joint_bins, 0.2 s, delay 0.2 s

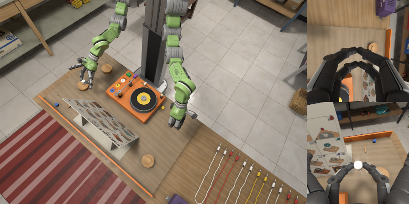R joints -24 -9 56 65 137 79 -81, 657 -29 223, 77 -1 -64, -8 -99 -8, 126, tips 18 -98 131, 18 104 128, -18 17 150, -18 -16 149. L joints 40 14 62 44 142 116 -79, 543 587 274, 32 27 -91, 94 -4 33, 0, tips 19 5 146, 18 -8 146, -18 -5 146, -18 8 146. Torso joints 826. Base. Camera 873 589 1114, -39 -19 -90, -61 78 10

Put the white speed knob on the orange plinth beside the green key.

108 111 127 140 111 133 147 255 128 128 128 128 128 128 128 128 128 128 128 128 128 128 128 128 128 128 128 0 128 128 128 128 128 128 128 128 128 128 128 128 128 128 128 128
